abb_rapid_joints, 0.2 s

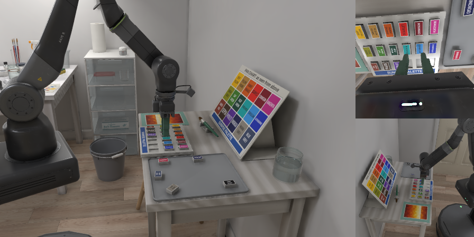R joints 12 38 99 0 44 11, 472 -156 863, 0 0 -100, -39 -92 0, 28. Torso joints 431. Base. Camera 2 -936 1292, 51 77 -39, 83 -55 2
MoveAbsJ [12.3,37.7,98.5,0.2,44.0,10.6], vmax, fine, tool0;
g_MoveTo 28.3;
Set_torso [430.7];
Set_base [0.0,0.0,0.0];

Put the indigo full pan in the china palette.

MoveAbsJ [18.3,40.6,92.7,0.0,46.9,3.6], vmax, fine, tool0;
Set_base [-0.2,0.1,0.0];
